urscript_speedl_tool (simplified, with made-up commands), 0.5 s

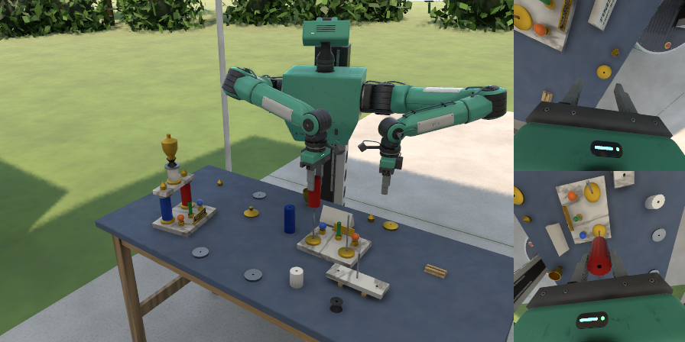R 168 630 1267, 0 100 0, -61 0 -79, 38. L 429 697 1366, 0 100 0, 37 0 93, 60. Base. Camera 869, -1 42 91, 100 3 0

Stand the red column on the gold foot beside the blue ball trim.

right: speedl(in_tool([-0.002, -0.002, 0.111, 0.00, 0.00, 0.00]), a=5)
right: rq_move(189)
left: speedl(in_tool([0.001, 0.003, -0.002, 0.00, 0.00, 0.00]), a=5)
left: rq_move(116)
set_base([0.000, 0.000, 0.000])
